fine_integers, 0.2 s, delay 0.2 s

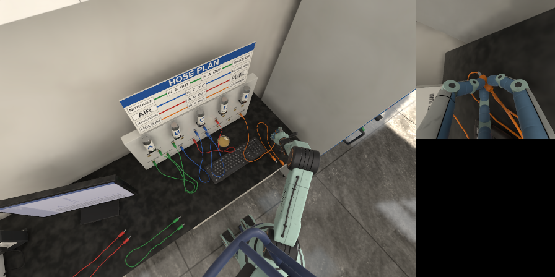R 450 -517 73, 61 -46 -65, -53 38 -76, 8, tips 0 -10 143, 13 4 144, -12 4 144. Base. Camera 168 243 1216, 39 -26 -89, -53 -85 1
44952,-51732,7316,-11593,22841,-10556,825,0,-984,14257,1302,418,14393,-1219,409,14403,0,0,0

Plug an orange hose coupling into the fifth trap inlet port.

48881,-46747,13444,-14038,21007,-10491,0,0,-819,14201,-99,216,13694,258,131,13640,-3,16,0
